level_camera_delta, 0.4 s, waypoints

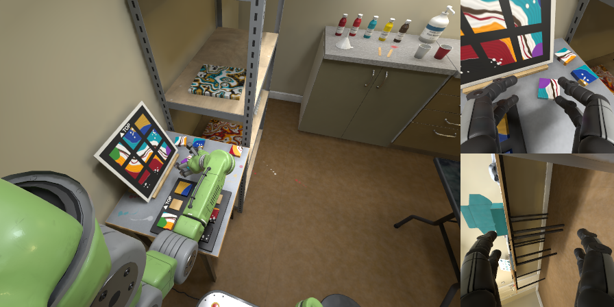R 229 915 -209, -7 36 -93, 2 93 36, 126, tips 18 -74 147, 18 74 147, -18 74 147, -18 -74 147. L -182 722 538, -61 63 49, 62 -2 79, 65, tips 18 41 146, 18 -40 147, -18 -41 146, -18 40 147. Base. Head 20 51. Camera 1655, 0 78 63, 100 0 0

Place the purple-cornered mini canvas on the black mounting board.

R500500500 L486520556499509502501t500500500i500499500m500500500 B500500500 E499500
